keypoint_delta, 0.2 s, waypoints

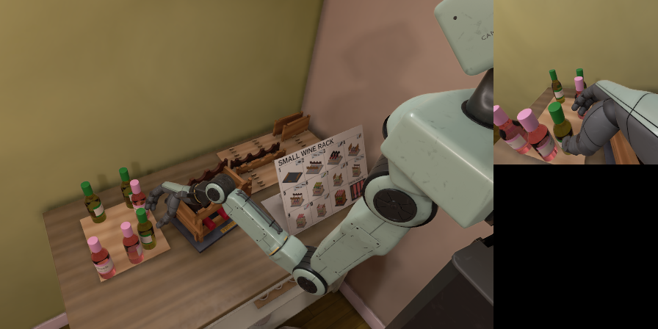R -243 860 637, -58 74 -35, -51 0 86, 60, tips 19 17 149, 30 95 150, 8 96 150, -13 49 80. Base. Camera 1012, 4 70 72, 100 -6 0

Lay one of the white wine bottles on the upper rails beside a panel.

R487516492497500505502500497t500500500i500500500m500500500r500500500
